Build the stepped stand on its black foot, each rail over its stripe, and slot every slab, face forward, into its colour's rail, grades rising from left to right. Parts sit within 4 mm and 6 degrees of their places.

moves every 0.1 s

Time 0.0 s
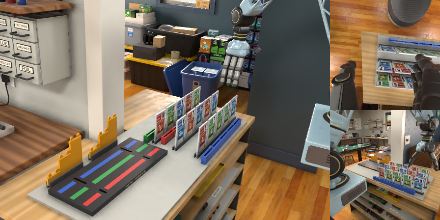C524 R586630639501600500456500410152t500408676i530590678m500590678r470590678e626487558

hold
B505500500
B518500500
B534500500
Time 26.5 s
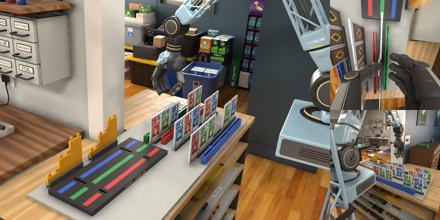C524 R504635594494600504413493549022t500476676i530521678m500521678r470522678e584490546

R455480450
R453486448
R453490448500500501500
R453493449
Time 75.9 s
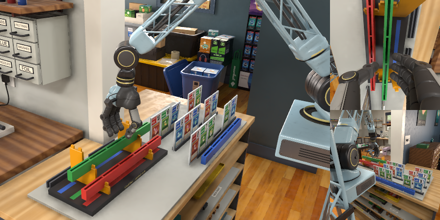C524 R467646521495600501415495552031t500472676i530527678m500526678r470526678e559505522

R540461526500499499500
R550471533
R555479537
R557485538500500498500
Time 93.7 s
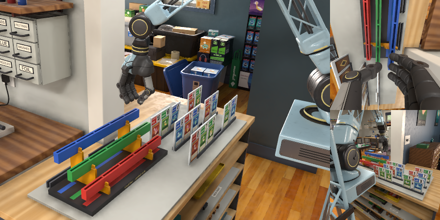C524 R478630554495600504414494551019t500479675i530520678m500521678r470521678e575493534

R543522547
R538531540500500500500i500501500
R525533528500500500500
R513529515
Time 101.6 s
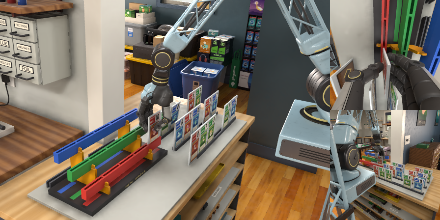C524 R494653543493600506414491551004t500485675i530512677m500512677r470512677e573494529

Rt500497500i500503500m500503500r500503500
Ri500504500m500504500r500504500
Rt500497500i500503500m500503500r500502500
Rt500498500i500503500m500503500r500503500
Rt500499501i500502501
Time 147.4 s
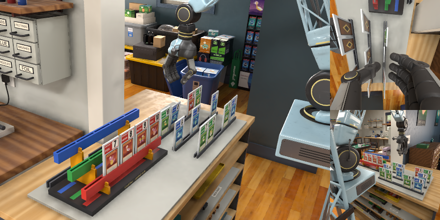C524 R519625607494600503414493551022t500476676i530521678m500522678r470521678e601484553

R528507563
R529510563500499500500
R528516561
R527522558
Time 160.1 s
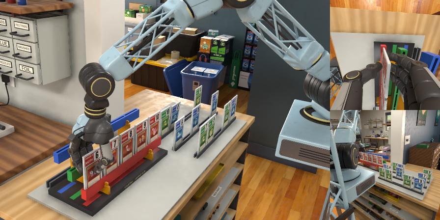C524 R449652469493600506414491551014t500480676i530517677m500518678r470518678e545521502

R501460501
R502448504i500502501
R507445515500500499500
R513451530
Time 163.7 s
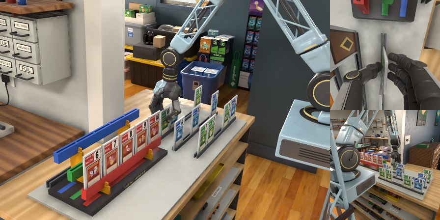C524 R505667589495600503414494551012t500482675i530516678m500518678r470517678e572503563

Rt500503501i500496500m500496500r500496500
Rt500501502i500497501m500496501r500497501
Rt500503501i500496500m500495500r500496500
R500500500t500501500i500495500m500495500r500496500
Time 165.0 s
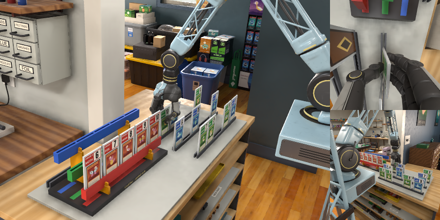C524 R505668589494600504414493551000t500487675i530510677m500510678r470511677e572504563

R500476499
R499459496
R497448492
R491443482e528476481
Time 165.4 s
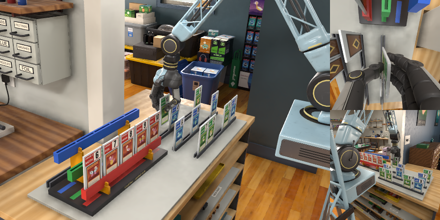C524 R504649587494600504414493551000t500487675i530510677m500510678r470511677e580496558

R485444472501500500500
R479452461
R474461452500500501500
R472472447500500501500
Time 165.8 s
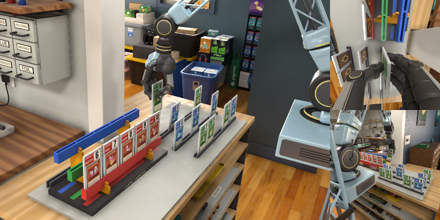C524 R494630570493600505415491551000t500487675i530510677m500510678r470511677e587489547

R471480447
R474495452
R479508462500500500500
R487518478
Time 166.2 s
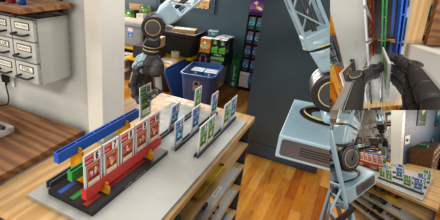C524 R483629552493600506415491551000t500487675i530510677m500510678r470511677e582490539

R494520490
R499516497
R500509500
R501504500
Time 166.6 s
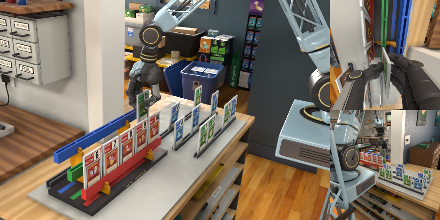C524 R482635551493600505415491551000t500487675i530510677m500510678r470511677e577492539

R501503500
hold
hold
hold
R500499500501501501500
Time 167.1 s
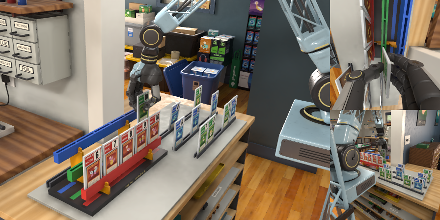C524 R482636551493600505415491551000t500487675i530510677m500510678r470511677e577493539

R499499499501501502500
R499500498501501502500
R499503499
R500505500
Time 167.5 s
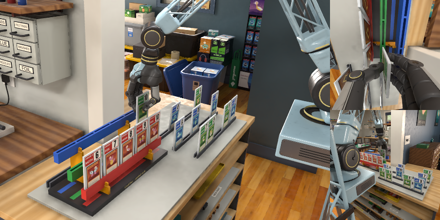C524 R482637550491599507415488552000t500487675i530510677m500510678r470511677e577492538

R500506500
R501505500
R500505500
R500505500
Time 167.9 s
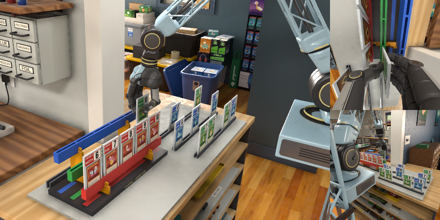C524 R482639550491599507415489552000t500487675i530510677m500510678r470511677e576493538

R500505500
R501505500
R500505500
R500505501
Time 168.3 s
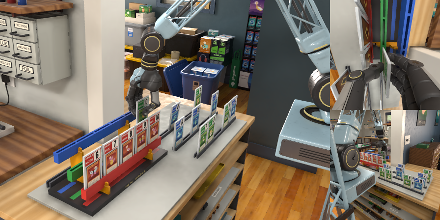C524 R482641550491599507415489552000t500487675i530510677m500510678r470511677e575494538

R500505501
R500504500t500527486m500484493r500484493
hold
hold
R500500500
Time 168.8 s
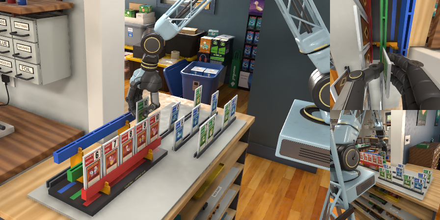C524 R482642550491599507416488552000t500487675i530509677m500510678r470511677e574494538

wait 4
Rt500516493i500492497m500491496r500491496
Rt500501500i500499500m500499500r500499500
Rt500499500i500501500m500501500r500501500
hold
Rt500500499i500501499m500501499r500501499
Rt500499500
Rt500496500i500504500m500504500r500504500
Ri500504500r500504500
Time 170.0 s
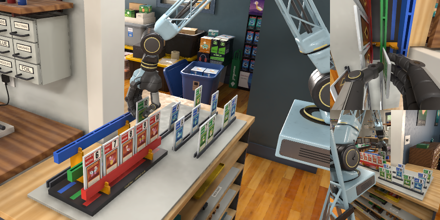C524 R482642550491599507415489552006t500484675i530513677m500513678r470514677e574495538

Rr500503500
Ri500503500m500502500
Rt500499500i500502501r500501501
hold
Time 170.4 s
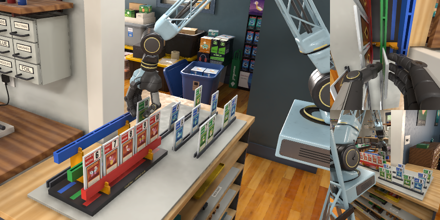C524 R482642550491599507415489552012t500481675i530516677m500517678r470517677e574495538

Rm500501500
hold
hold
Rt500499500
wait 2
R500491500t500497500i500503500m500503500r500503500
R501479500t500496500i500504500m500504500r500504500
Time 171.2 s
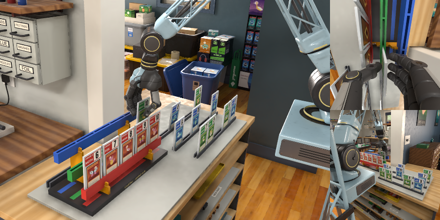C524 R482640550491599507415488552016t500479676i530519678m500519678r470519678e575494538

R501462500
R503451500
R511448504
R522454508
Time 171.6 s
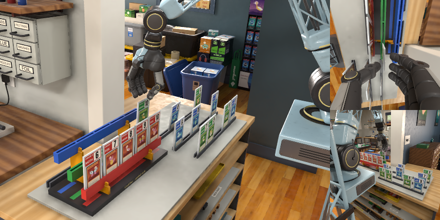C524 R485620551490599507416488552021t500476676i530521678m500521678r470522678e586487536

R538468514499500499500
R552483519
R559497522499499498500
R561506522
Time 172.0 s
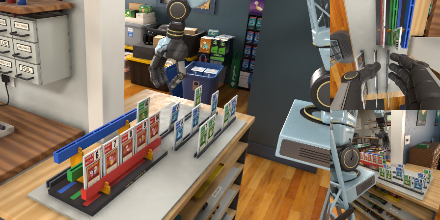C524 R507614558491599506415490552021t500476676i530521678m500521678r470522678e604479534

R560514522500499498500
R560517522499499498500
R559520522
R558524522
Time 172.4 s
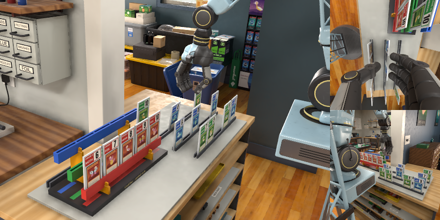C524 R532622567492600504414491551021t500476676i530521678m500521678r470522678e618476532

R555530520500499498500
R550535518
R539542515
R528544511500500499500
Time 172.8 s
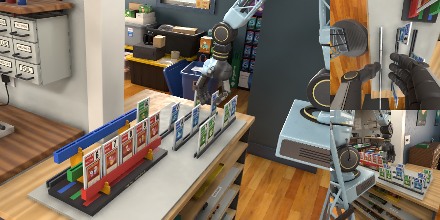C524 R552638573493600504414492550021t500476676i530521678m500521678r470522678e619476535

R515537506
R505526502
R501514500
R500506500
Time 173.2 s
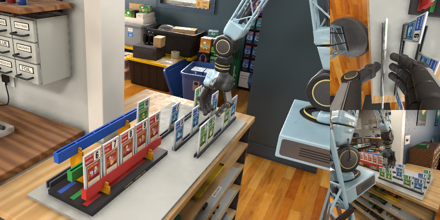C524 R554647574494600504414493550021t500476676i530521678m500521678r470522678e611479542

R500502500
hold
hold
hold
R500510500
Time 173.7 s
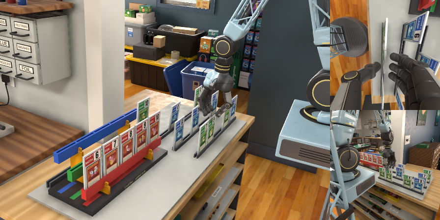C524 R554648574494600504414493550021t500476676i530521678m500521678r470522678e611479542

R499523499t500501500i500498500m500499500r500498500
R499536500t500504500i500495500m500495500r500495500
R499541500
R500535499500500500500t500501500i500499500m500499500r500499500
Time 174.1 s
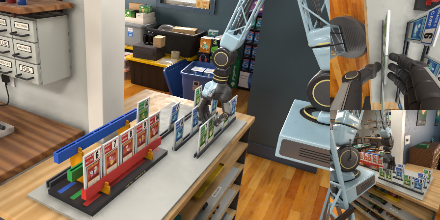C524 R554661574494600504414493550016t500479676i530518678m500518678r470518678e598485549

R500524499t500507498i500496499m500497499r500496499
R501512500t500501500i500498500m500499500r500498500
Rt500503500i500495500m500496500r500495500
Rt500503501i500495500m500496500r500495500
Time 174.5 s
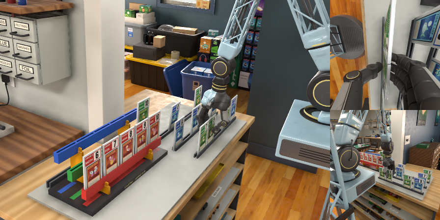C524 R554668574494600504414493550011t500482675i530515678m500516678r470515678e591489553

Ri500495500m500496500r500495500
Rt500504500i500495500m500496500r500495500
Rt500499500i500495500m500496500r500495500
Rt500499500i500500499m500496500r500500499
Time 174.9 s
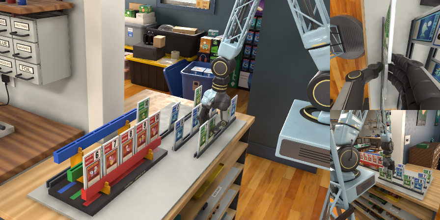C524 R554668574494600504414493550004t500484676i530510679m500511678r470510679e591488553

Rt500502499i500498499m500498500r500498499
Rt500515494i500493497m500495497r500493497
Rt500525488i500487495m500490495r500487495
Rt500530484i500483493m500486493r500484493
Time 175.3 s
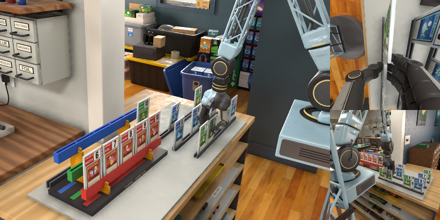C524 R554668574494600504414493550001t500485675i530509678m500509677r470509678e591488553

Ri500483492r500484493
hold
hold
R500489500
R500476500
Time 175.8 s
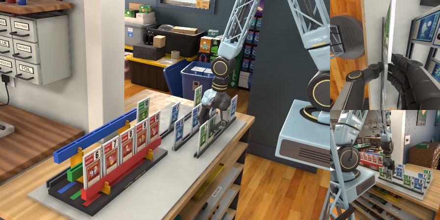C524 R554666574494600504414493550000t500486675i530508678m500509677r470509678e593488552

R501460500
R501450500
R500443500
R500440499
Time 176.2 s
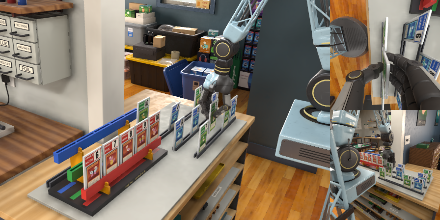C524 R554647574494600504414493550000t500486675i530508678m500509677r470510678e612478541

R499438500
R499435500
R496432498
R490432494
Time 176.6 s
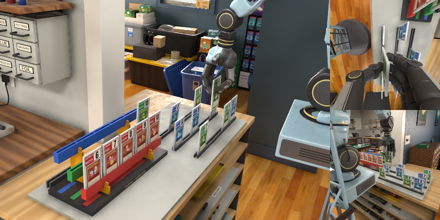C524 R554619574494600504414492550000t500486675i530508678m500509677r470510678e633473526

R479437489
R466445483
R455456477
R447467472500500500500
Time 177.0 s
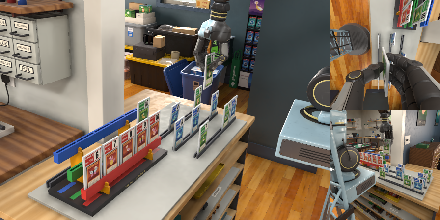C524 R541596567494600504414493550000t500486675i530508678m500509677r470510678e639473521

R442478469
R439487468
R439494467500500501500
R439498467
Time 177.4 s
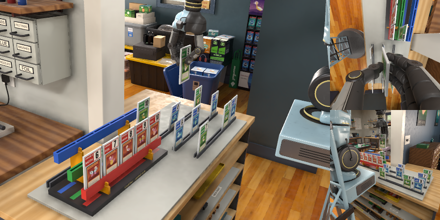C524 R516589555494600505414493550000t500486675i530508678m500509677r470510678e624474527

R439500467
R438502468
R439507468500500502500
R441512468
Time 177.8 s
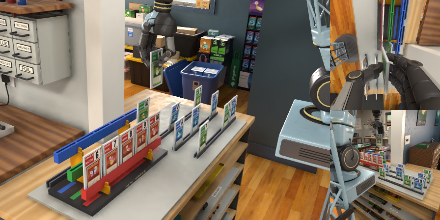C524 R490590541494600505414492550000t500486675i530508678m500509677r470510678e603480532

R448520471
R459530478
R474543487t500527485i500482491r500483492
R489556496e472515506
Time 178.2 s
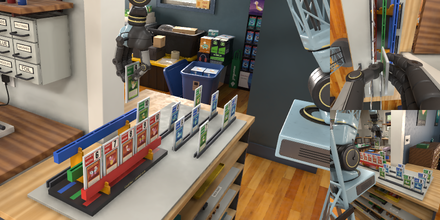C524 R472603532494600506414492550000t500486675i530508678m500509677r470510678e584488533

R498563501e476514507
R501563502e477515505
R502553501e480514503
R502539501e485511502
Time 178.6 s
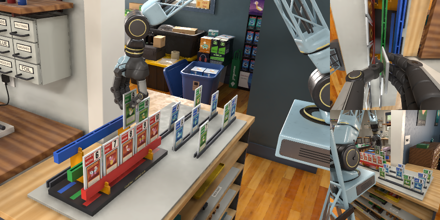C524 R471628532493600505414491550000t500486675i530508678m500509677r470510678e573495535

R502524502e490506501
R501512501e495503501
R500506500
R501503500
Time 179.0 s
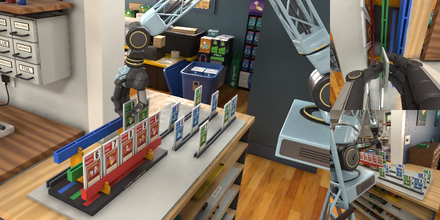C524 R471635532492600505414491550000t500486675i530508678m500509677r470510678e570497536

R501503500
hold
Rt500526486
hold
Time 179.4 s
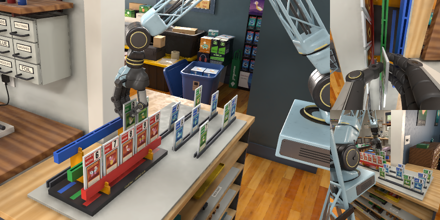C524 R471635532492600506414490550000t500486675i530508678m500509677r470510678e570497536

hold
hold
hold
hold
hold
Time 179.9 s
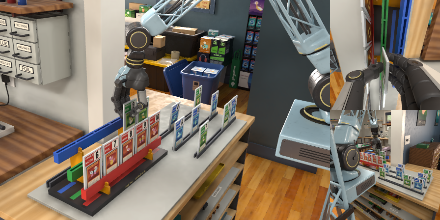C524 R471635532492600506414490550000t500486675i530508678m500509677r470510678e570497536

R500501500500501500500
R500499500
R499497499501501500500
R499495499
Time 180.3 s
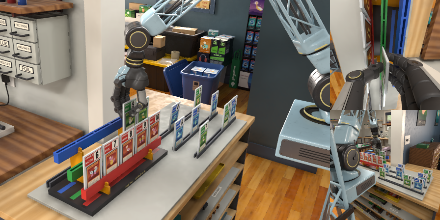C524 R471634531492599507415490551000t500486675i530508678m500509677r470510678e570497535

R499495498500501500500
R500500500
R500504501
R500506500
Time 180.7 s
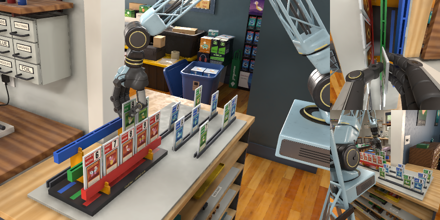C524 R470634531492600506415490552000t500486675i530508678m500509677r470510678e570497535

R500505500i500481490
R500505500
R500505500
R500505500
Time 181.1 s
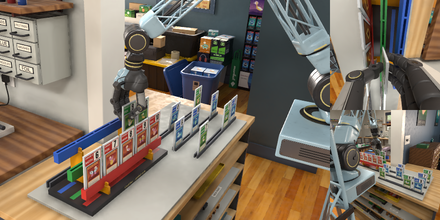C524 R470637531492600507415490552000t500486675i530508678m500509677r470510678e569498535

R501505500
R501505500
R500505500
R500505500
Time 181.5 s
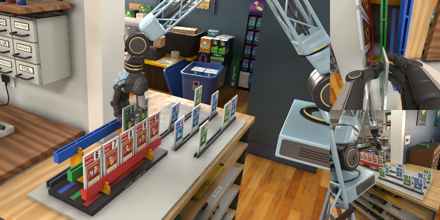C524 R470639531492599507415490552000t500486675i530508678m500509677r470510678e568498535

R500505500
hold
hold
R500500500
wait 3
Rt500518492i500486494m500490496r500488495
Rt500505498i500496499m500497499r500496499
Rt500499500i500501500m500501500r500501500
hold
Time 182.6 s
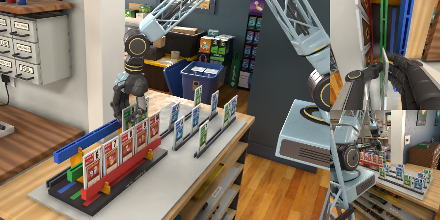C524 R470640531492599507415490552001t500485675i530509678m500510678r470510678e567499535

Rm500501500
Rt500500499i500501500r500501500
Rt500497500i500503500m500503500r500503500
Rt500496499i500504499m500504499r500504499
Rt500496500
Rt500498500i500505500m500504500r500504500
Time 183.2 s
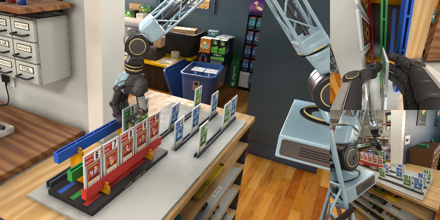C524 R470640531492600506415490552010t500481675i530513677m500514677r470515678e567499535

Rt500500501m500503501
hold
Rt500500501
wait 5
R501500500
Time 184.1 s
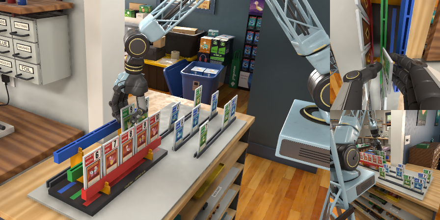C524 R470640531492600506415490552013t500480676i530517678m500517678r470517678e567499535

R503501499
R503501499
R502500499
hold
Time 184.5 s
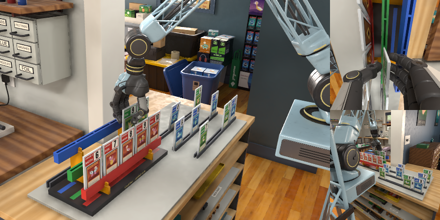C524 R471640531492600506415490552013t500480676i530517678m500517678r470517678e568498534

R501500499
hold
hold
R499499501
